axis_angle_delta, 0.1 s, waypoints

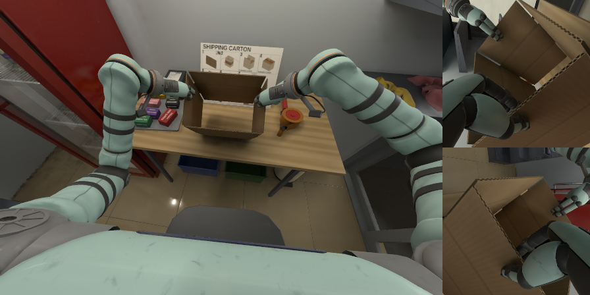R 479 -100 278, 60 -1 -80, -13 98 -11, 0, tips 14 34 104, 17 44 105, 5 42 105. L 486 165 279, 60 -1 -80, -13 99 -11, 0, tips 12 -35 104, 17 -44 104, 5 -46 106. Base. Camera 78 7 618, 53 5 -84, 9 -100 0

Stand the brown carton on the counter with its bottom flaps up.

right position: 2.9 1.3 1.0; rotation: -0.13 0.96 0.23 18.7; thumb: 0.4 3.3 -2.1; index: -0.1 -2.2 -1.2; middle: -0.1 -1.3 -0.8
left position: 2.9 1.3 1.0; rotation: -0.13 0.96 0.25 18.1; thumb: 0.6 -3.5 -2.2; index: -0.1 2.1 -1.3; middle: -0.1 1.6 -0.9
base: 0.0 -0.1 0.1
